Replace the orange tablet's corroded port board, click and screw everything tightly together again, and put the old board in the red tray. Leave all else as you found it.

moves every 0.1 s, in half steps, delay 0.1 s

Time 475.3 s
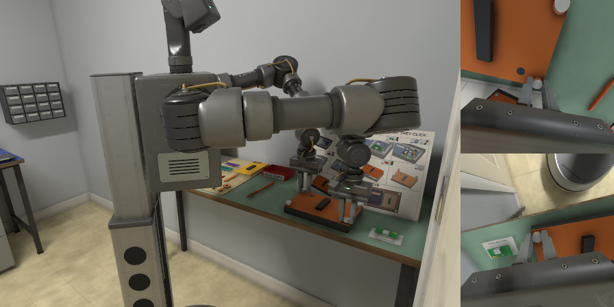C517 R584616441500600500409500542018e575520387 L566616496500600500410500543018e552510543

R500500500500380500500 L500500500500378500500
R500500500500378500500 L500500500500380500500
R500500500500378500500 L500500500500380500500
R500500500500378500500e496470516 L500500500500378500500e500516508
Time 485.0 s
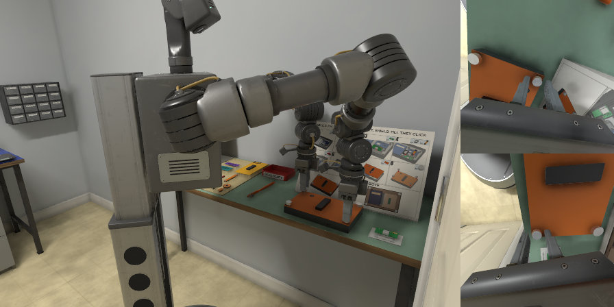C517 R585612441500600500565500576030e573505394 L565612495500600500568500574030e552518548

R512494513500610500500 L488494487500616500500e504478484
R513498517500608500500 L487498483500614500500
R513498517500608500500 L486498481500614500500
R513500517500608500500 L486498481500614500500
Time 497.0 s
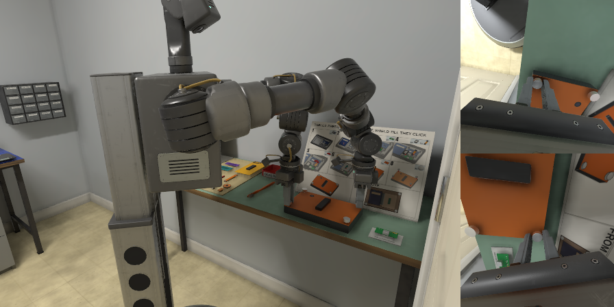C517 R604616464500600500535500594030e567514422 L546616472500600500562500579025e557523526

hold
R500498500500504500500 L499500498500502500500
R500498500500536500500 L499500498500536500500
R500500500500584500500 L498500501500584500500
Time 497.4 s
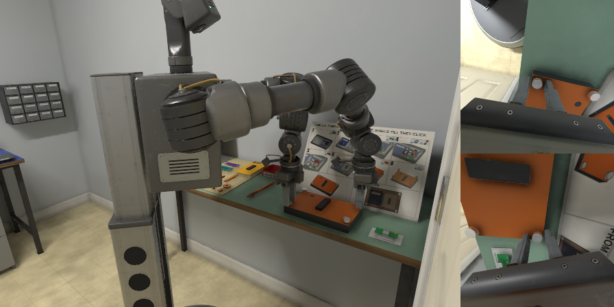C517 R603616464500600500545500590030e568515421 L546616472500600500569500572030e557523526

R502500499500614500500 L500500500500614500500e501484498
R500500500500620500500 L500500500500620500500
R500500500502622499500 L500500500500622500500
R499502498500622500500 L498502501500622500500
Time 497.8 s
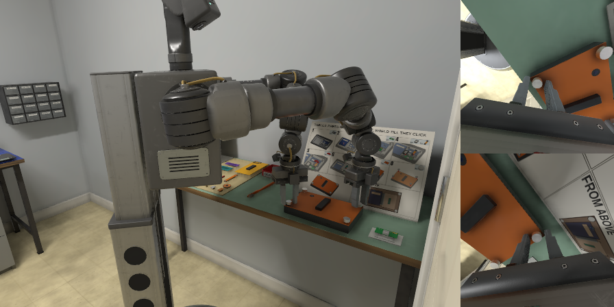C517 R603616464500600500597500525030e569521419 L546616472500600500600500495030e557520525

R502500499500622500500 L500500500500624500500e498482494
R500500500500620500500 L500500500500622500500
R500500500500622500500e501518498 L501498502500622500500
R500498500500622500500e498502501 L500496500500620500500
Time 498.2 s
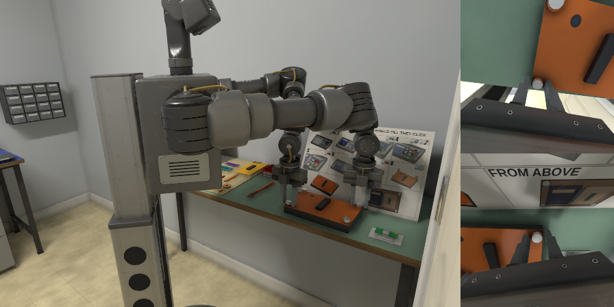C517 R604616464500600500579500439030e570526418 L546616472500600500558500418030e557517524

R498500501500620500500e500502500 L498500501500620500500
R498500501500620500500e502502499 L500502500500622500500
R500500500500622500500e502498501 L502500499498624499500
R500500500500622500500e500502500 L500500500498622501500
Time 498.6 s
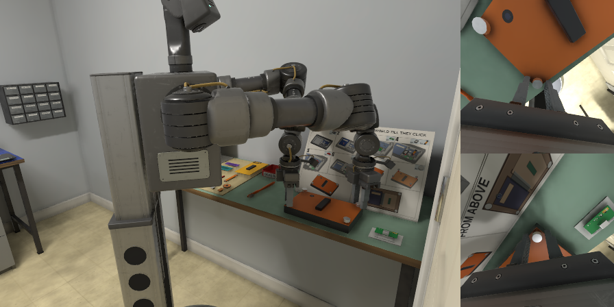C517 R604616464500600500503500400030e570527418 L546616472500600500473500404030e557514522

R501498502500622500500e498502501 L500498500500622500500
R498500501500622500500e500500500 L499500498499620498500
R498500501500622500500e500498500 L498500501499622498500
R500500500500622500500e501496502 L500498500500622500500
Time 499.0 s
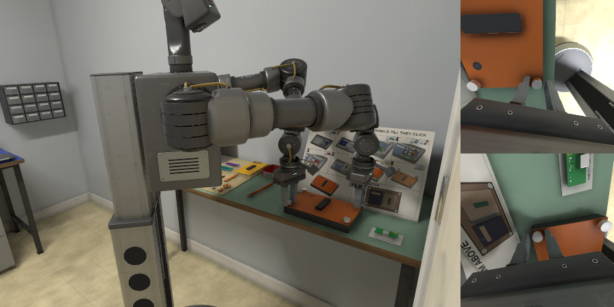C517 R604616464500600500423500436030e570527418 L546616472500600500408500461030e557510520

R500502500500622500500e501500502 L500500500500622500500
R500498500500622500500e502504501 L500500500500622500500
R499498498500622500500e502502499 L500500500500622500500
R499500498500620500500e500498500 L500500500500620500500
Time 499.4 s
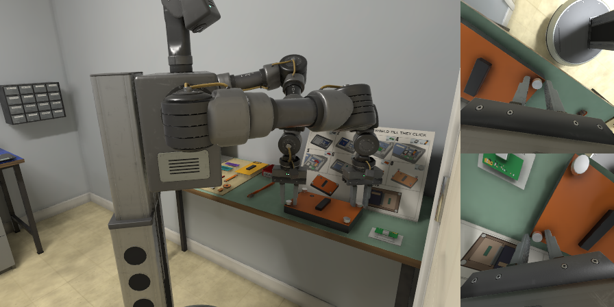C517 R604616464500600500402500520030e570527418 L546616472500600500413500548030e556507518

R500500500500620500500e499500502 L500498500500620500500
R501500502500620500470e497500505 L500500500500620500470
R500500500500588500500 L500500500500588500500
R500498500500538500500 L500500500500538500500
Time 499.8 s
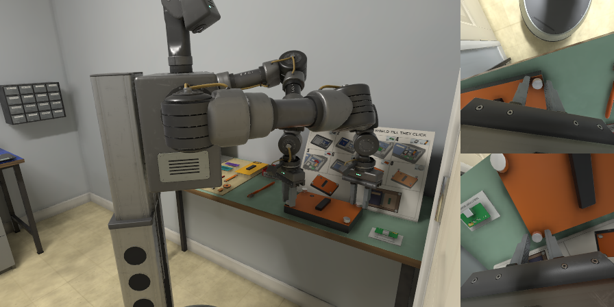C517 R604616465500600500446501584020e569527418 L546616472500600500473500596022e556504516

hold
R498500499500498500500 L500500500500498500500
R498500499500462500500 L500500500500464500500
R498500501501416502500e497476505 L500500500500416500500
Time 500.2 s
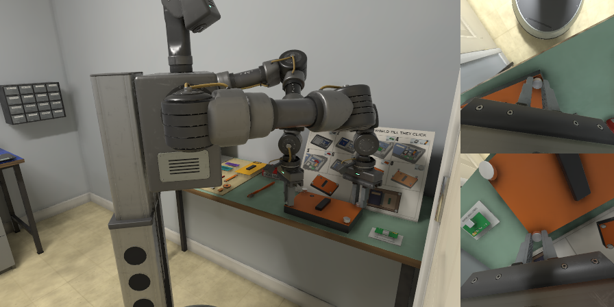C517 R604616465501600500441500581018e570527418 L546616472500600500468500595018e556505516

R499500498501386502500 L500500500500386500500
R499500498500378500500 L500500500500378500500
R499500498500376500500 L500500500500378500500e502514508
R499500498500378500500e494480508 L500500500500380500500
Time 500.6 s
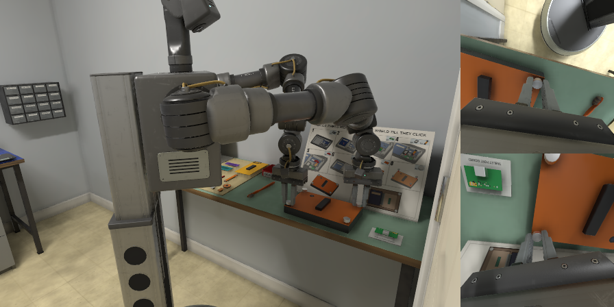C517 R604616465500600501400500508018e569521419 L546616472500600500407500537018e556508519

R499500498499380498500e499494504 L500500500500378500500
R501500498499380498500e499502498 L500500500500378500500
R501502498499380498500e499502498 L499500498500380500500
R502502499499378498500e498502501 L499500498498378501500
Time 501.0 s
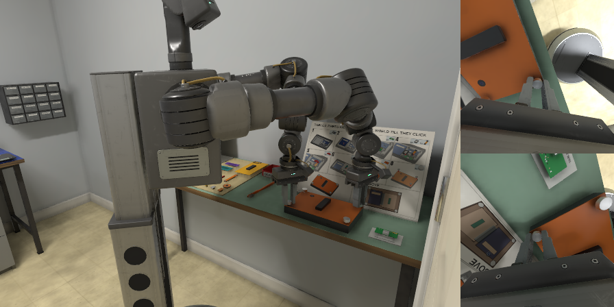C517 R603616464500600500431500428018e569520419 L546616472500600500413500451018e557511521

R502502499500376500500e499498502 L499500498498376501500
R502502499500378500500e499500502 L499500498500378500500
R502502499500380500500e502502499 L499500498500380500500
R502502501499378498500e502502499 L499500498498378501500
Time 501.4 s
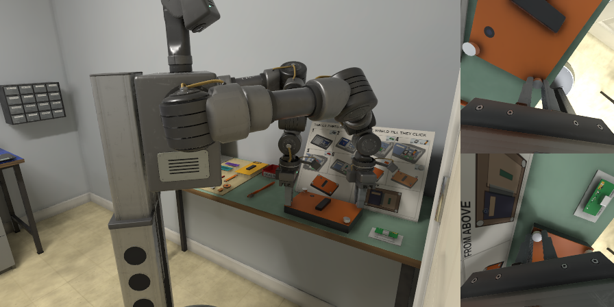C517 R603616464500600500514500401018e569519419 L546616472500600500484500401018e557514522

R502502501499378498500e499502502 L499500498498378501500
R502502501500378500500e501502502 L499500498499380502500
R502502501500378500500e502504499 L499500498499378502500
R501502502500378500500e499502502 L499500498500376500500
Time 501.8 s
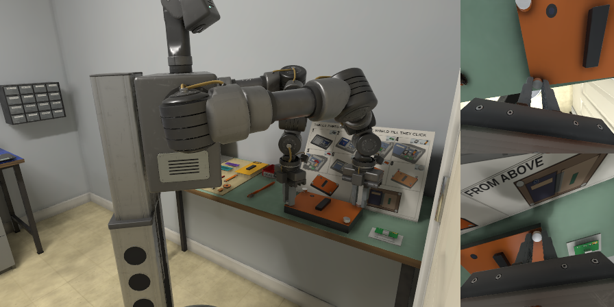C517 R603616464500600500586500449018e569520419 L546616472500600500567500426018e557518524

R501502502500378500500e501496502 L499500498500378500500
R501502502500378500500e499502502 L499500498500380500500
R501502502500378500500e500506500 L499500498498380501500
R499502502500378500500e502498499 L498500501498378501500
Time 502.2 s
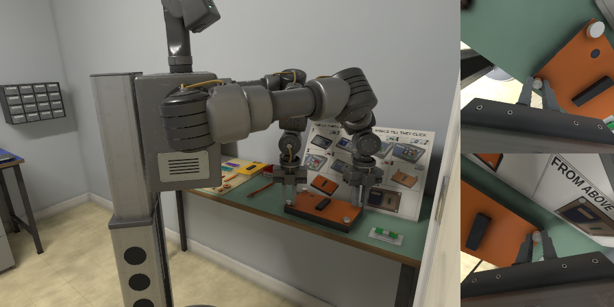C517 R604616464500600500593500536018e569520419 L546616472500600500600500506018e557520525

R499502502500378500500 L498500501498378501500
R499502502500380500512 L498500501500380500512
R499502502501414502500 L498500499501414502500e500508500
R499502502501460502500 L498500499499460502500
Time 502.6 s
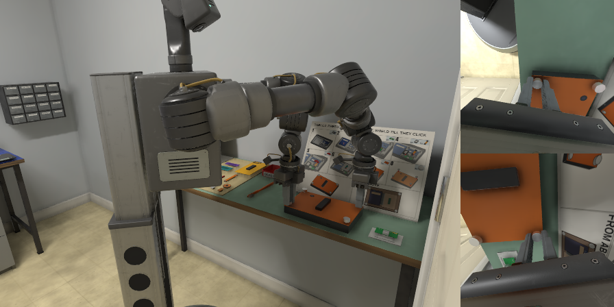C517 R603616464500600500540500592030e568516421 L547616472500600500565500576018e557523526

hold
R499498498499502498500 L500500500500502500500
R500500500499536498500 L500500500500536500500
R500500500500584500500 L500500500500584500500
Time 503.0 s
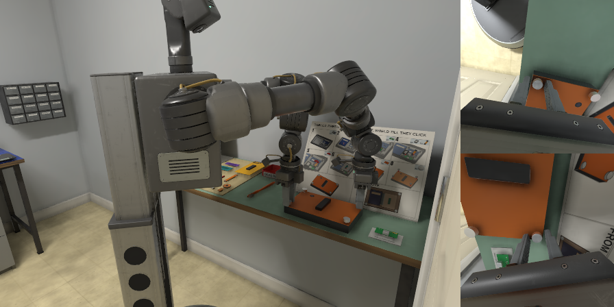C517 R604616464501600500545500589030e568516421 L546616472500600500569500572030e557523527

R500500500500614500500 L500500500499614498500e500482492
R500500500500622500500 L500500500499622498500
R499500498500624500500 L500500500500622500500
R500500500500622500500 L500500500500622500500
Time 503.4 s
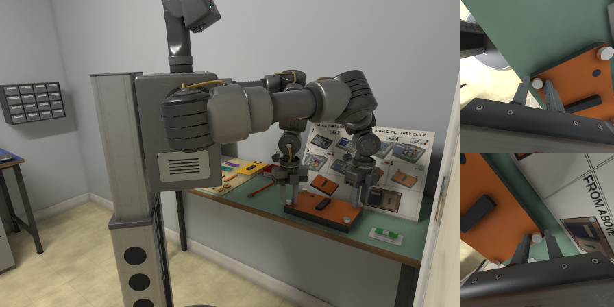C517 R604616464500600500597500525030e569522419 L546616472500600500600500495030e557520525

R500500500500622500500 L500500500500624500500e500484492
R500500500500620500500 L500500500500622500500
R499500498500622500500e501514496 L500498500499622498500
R500500500499624498500e500500500 L500500500499622498500
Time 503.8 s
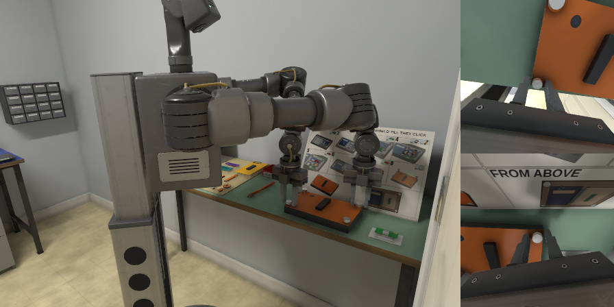C517 R604616464500600500580500440030e569527418 L546616472500600500558500419030e557517524

R498500501499622498500e499496498 L500500500500622500500
R499498502500622500500e499500502 L500500500500622500500
R500498500500622500500e499500502 L500498500500624500500
R500500500500622500500e498502501 L500498500500622500500
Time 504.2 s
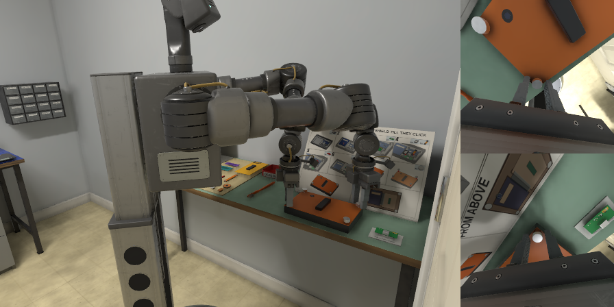C517 R604616464500600500502500400030e569527418 L546616472500600500472500404030e557514522

R500500500500620500500e500500500 L501500502499620498500
R500500500500622500500e500498500 L500500500499622498500
R498500501500622500500e500498500 L498500501500622500500
R500498500500622500500e500498500 L498498501500622500500
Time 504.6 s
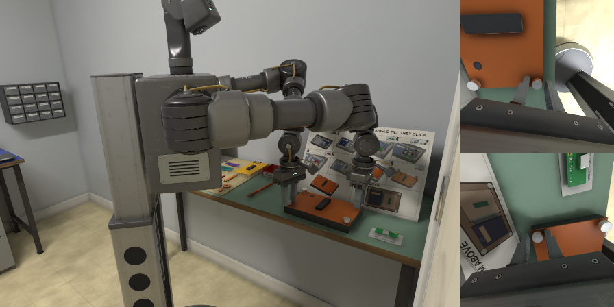C517 R604616465500600500423500436030e569527418 L546616472500600500408500461030e556511521

R499500498500622500500e499502498 L499500498500622500500e499482490
R500500500500622500500e498504499 L500500500500622500500
R500498500500622500500e500500500 L502498499500622500500
R498502501500622500500e500500500 L498502501500622500500
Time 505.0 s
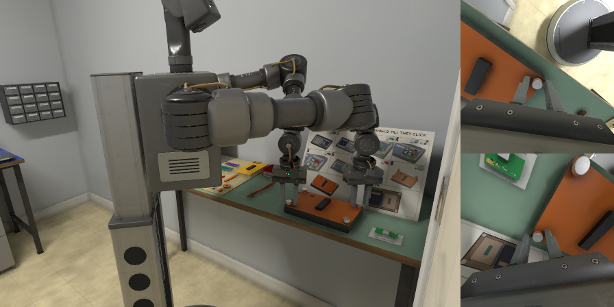C517 R604616464500600500402500520030e569527418 L546616472500600500412500548030e556507518

R500500500500622500500e502498501 L500500500500622500500
R500500500500620500500e501498502 L500500500500620500500
R500500500500588500500 L500498500500588500500
R500500500500540500500 L500498500500540500500
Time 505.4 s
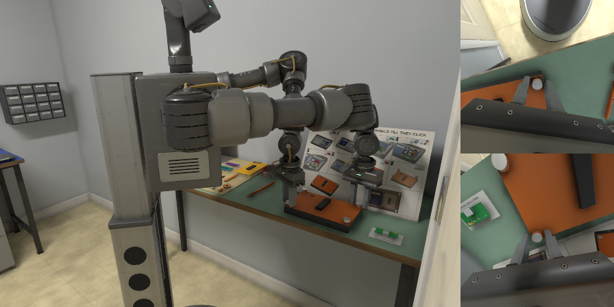C517 R604616464500600500446500584030e569527418 L546616472500600500473500596030e556504516

L500500500
hold
R498500501500500500470 L500500500500498500470
hold
L500500500500500500500
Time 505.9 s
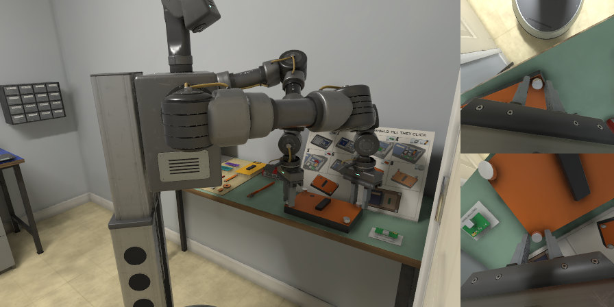C517 R604616465500600500450500586030e569527418 L546616472500600500477500597030e556504516

hold
R500498500
hold
R500498500500498500500 L500500500500498500500
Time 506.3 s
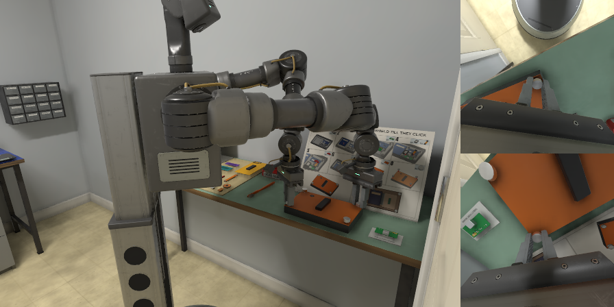C517 R604616464500600500449500586018e569527418 L546616472500600500477500597018e556504516

R500498500500464500500 L500500500500464500500
R500498500500416500500 L500500500500416500500
R500498500500386500500 L500500500500388500500e502512508
R500500500500378500500 L500500500500380500500
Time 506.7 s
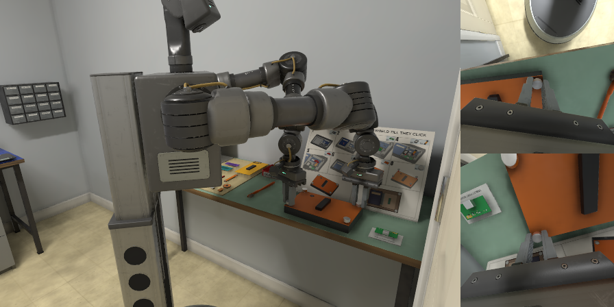C517 R604616464500600500414500551018e569525418 L546616472500600500433500574018e556506518

R500500500500378500500e495466510 L500500500500378500500
R500500500500378500500e499474504 L500500500500378500500
R500500500500378500500e499488502 L500500500500378500500
R500500500500378500500e502498499 L498500501500376500500
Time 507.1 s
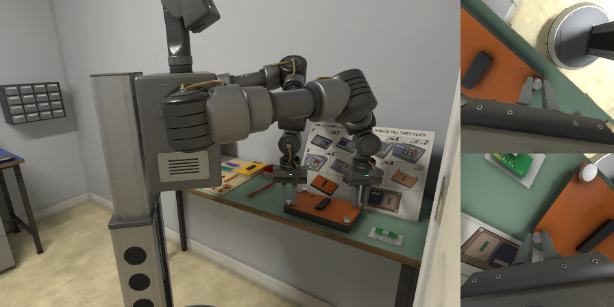C517 R604616464500600500407500463018e569520420 L546616472500600500400500493018e556509520

R500500500500380500500e502502499 L498500501500378500500
R500500500500378500500e499500502 L498500501500378500500
R500500500499380498500e500498500 L498500501500380500500
R500500500499376498500e501502498 L498500501500378500500
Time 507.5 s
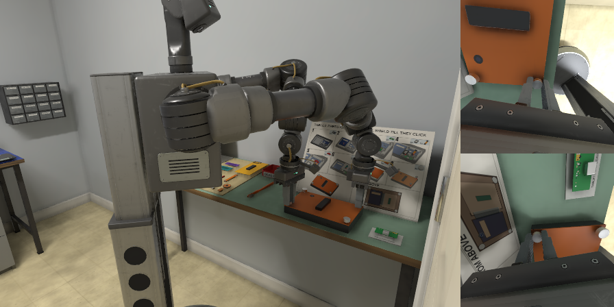C517 R604616464500600500469500405018e569520420 L547616472500600500443500418018e557513522

R500500500500378500500e503502497 L498500499500378500500
R500500500500378500500e501500498 L498500499500376500500
R500500500500376500500e497498503 L498500499498376501500
R500500500500376500500e497502503 L498500499498378501500
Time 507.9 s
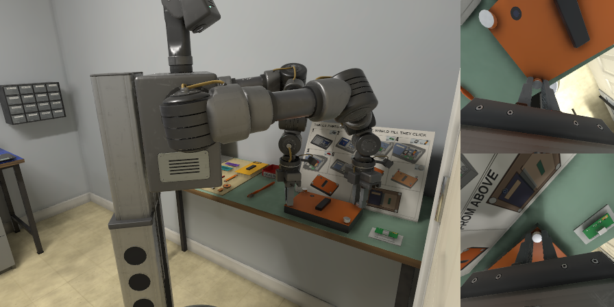C517 R604616464500600500556500417018e569520419 L547616472500600500529500404018e557516523

R500500500500378500500e500498500 L498500499500380500500
R500500500500378500500e500498500 L498500499500378500500
R500500500500378500500e500502500 L499502498499378502500
R500500500500380500500e500502500 L499502498499378502500
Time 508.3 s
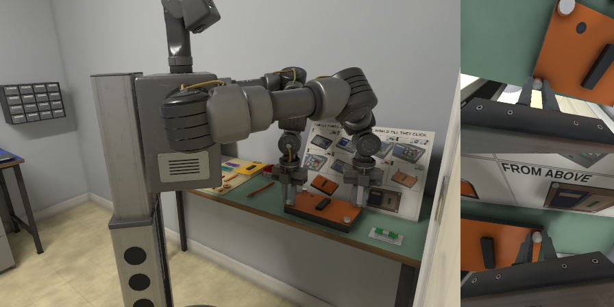C517 R604616464500600500600500491018e569519420 L546616472500600500592500462018e557519525

R500500500500378500500e500502500 L498502499500376500500
R500500500500378500500 L498502499500380500500
R500500500500378500500 L499502498498380501500
R500500500500382500500 L499500498498380501500e500508506
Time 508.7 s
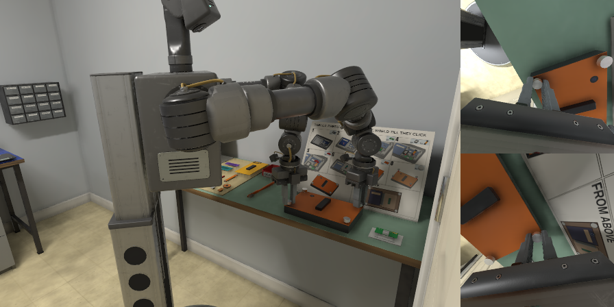C517 R604616464500600500568500573018e568517420 L546616472500600500587500549018e557522526

R500500500500414500500 L500500500500414500500e501490498
R500500500500460500500 L500502500500462500500
L499502498500492500500
hold
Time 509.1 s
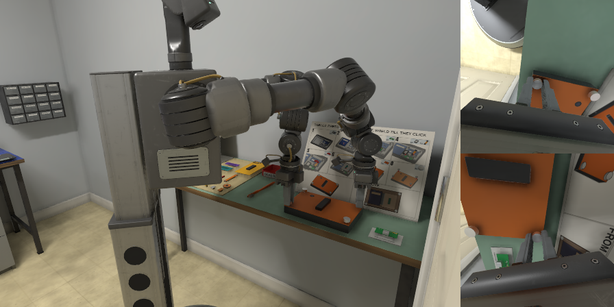C517 R604616464500600500535500594018e568514422 L546616472500600500562500579018e557521526

R500500500500502500512
hold
hold
hold
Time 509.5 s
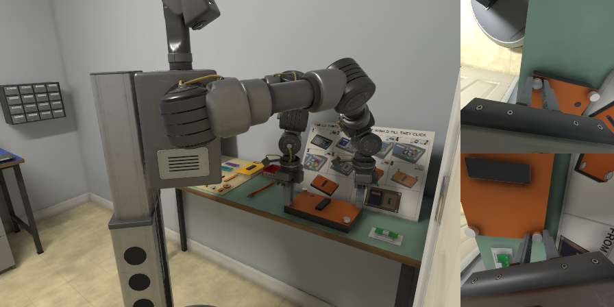C517 R604616464500600500536500593030e568514422 L546616472500600500562500579018e557521525

L500500500498502501512
R500498500
R500494500 L500500500500500500500
R500488500
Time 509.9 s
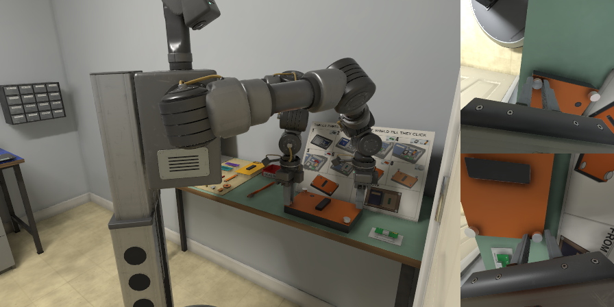C517 R604616464500600500536500593030e568514422 L546616472500600499562500578018e557521526

R500482500500500500505 L499496498
R508476491500530500500 L499488498
R519468480500572500510 L500482500500502500511
R525464472500598500500 L520478498500532500500
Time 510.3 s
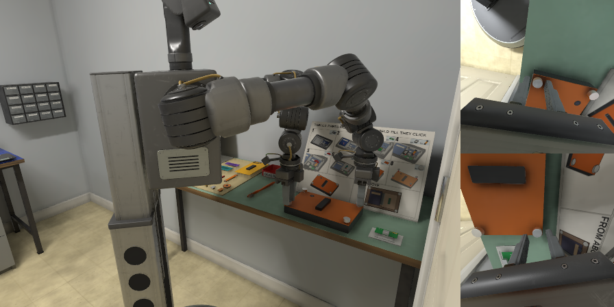C517 R605611463500600500558500582040e568512419 L546614472500600500562500578032e557519526

R527464469500604500506 L546476493500572500500
R527466469500604500500 L564480492500600500500e498466492
R527466471500604500505 L568488491500610500504e499466488
R527466471500604500500 L571494492500616500500e499474482
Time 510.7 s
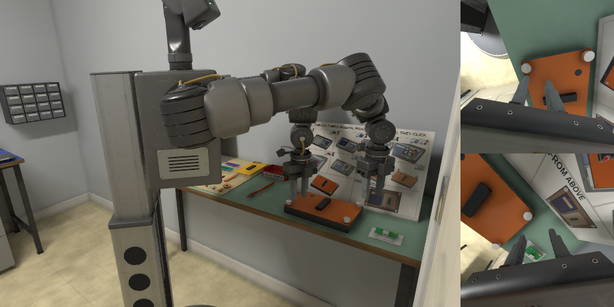C517 R611603456500600500598500517051e570512414 L558610470500600500597501524036e557513525

R525466470500604500505 L571496492499616498500e499480475
R525466470500602500500 L570496490499612498500e499474473
R523470472500594500500e501494496 L562496491499600498500
R516478483500566500500e499494502 L542498494499568498500
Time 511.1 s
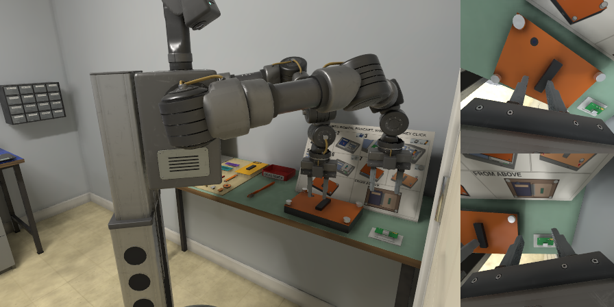C517 R617596450500600500585500447056e571512411 L573609469499600500585500447036e556508519

Re499494504 L518498499499530498503
R500498500 L502500501
R500500500500500500500
L500500500500500500500
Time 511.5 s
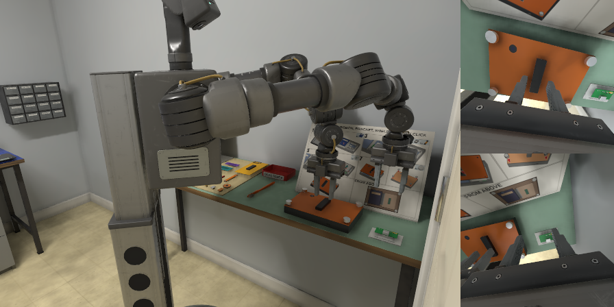C517 R618595449500600500577500436056e571511411 L575609469500600500577500436039e556507518

hold
hold
hold
L498516501
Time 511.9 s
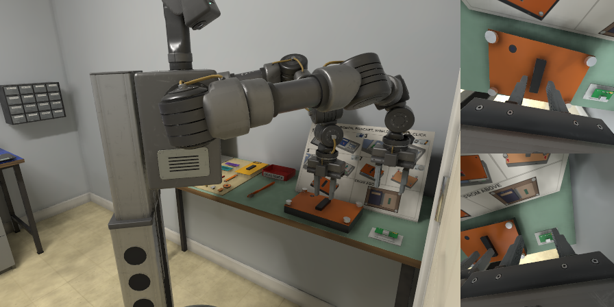C517 R618595449500600500577500436056e571511411 L575609468500600500577500436039e556507518

L498532499
L499534498
L500526500
L501516502
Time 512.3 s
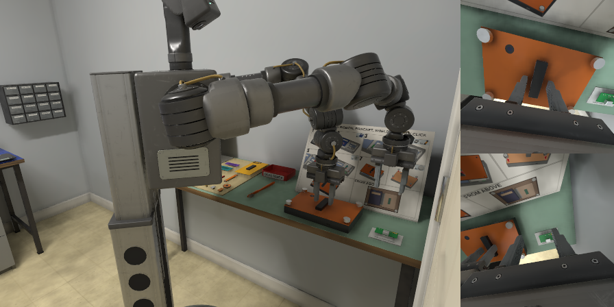C517 R618595449500600500577500436056e571511411 L575615468500600500577500436039e557512517

L500510500
hold
hold
L500498500500500500461
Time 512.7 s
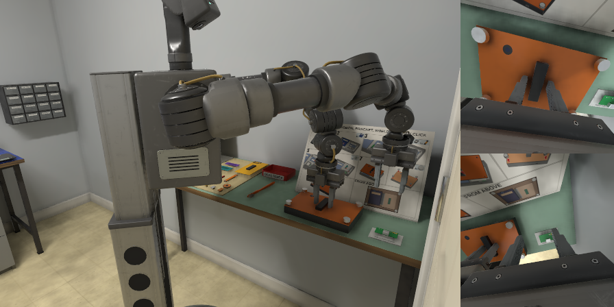C517 R618595449500600500577500436056e571511411 L575617468500600500577500436039e557513517

hold
hold
hold
hold
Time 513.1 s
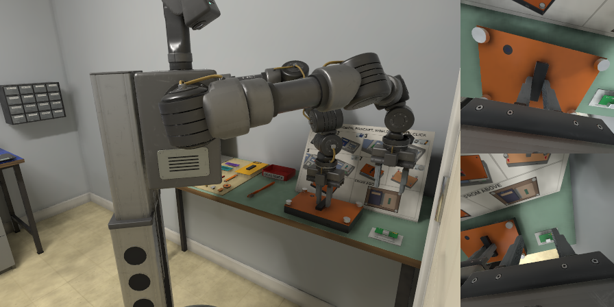C517 R618595449500600500577500436056e571511411 L575616468500600500577500436021e557513517

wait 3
L500496500
L500492500
L500488500
L498484501
L498482501
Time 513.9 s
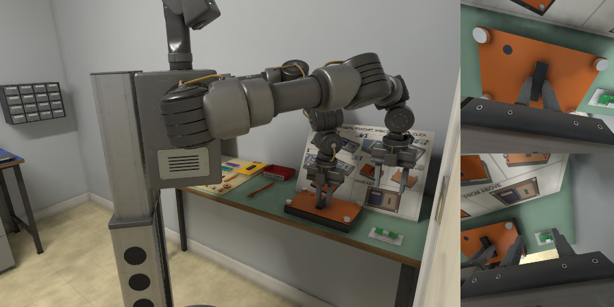C517 R618595449500600500577500436056e571511411 L575615468500600500577500436021e557512517

L498486501
hold
hold
hold
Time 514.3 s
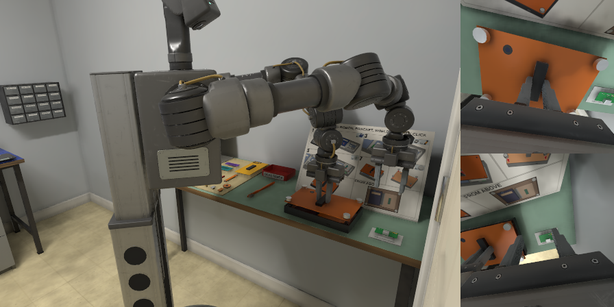C517 R618595449500600500577500436056e571511411 L575613468500600500577500436021e557510518

hold
hold
L499498498
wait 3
L475498501500458500500
L450498500500418500500
L439498505500398500500e500516523
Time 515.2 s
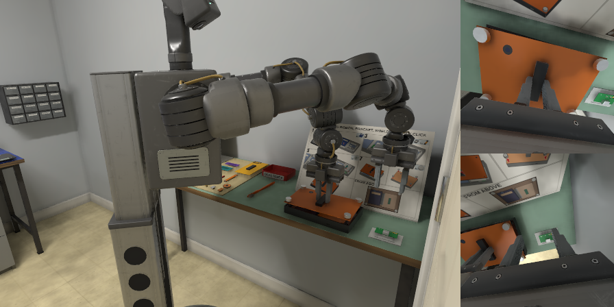C517 R618595449500600500577500436056e571511411 L572613468500600500589500454021e557513520

L441498513501392502500
L447498526501388502500
L458498535501388502500
L469502544501392502500e495516547
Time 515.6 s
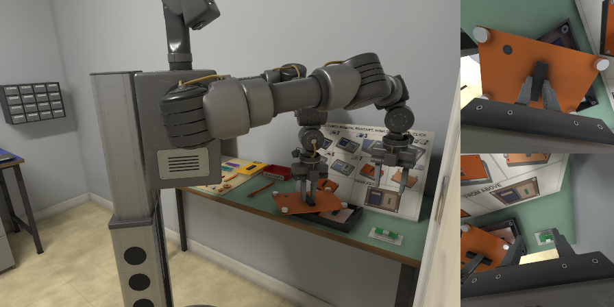C517 R618595449500600500577500436056e571511411 L560612472500600500595500531021e557517528

L476506546500404500500e493512550
L486512531500440500500
L495516510
L500512500
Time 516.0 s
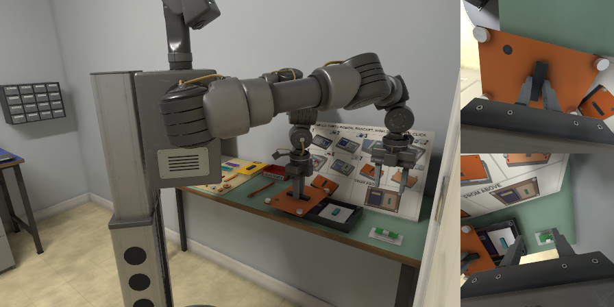C517 R618595449500600500577500436056e571511411 L556614480500600500564500577021e556520534

L499510498
L499506498
L500504500500500500517
L500502500
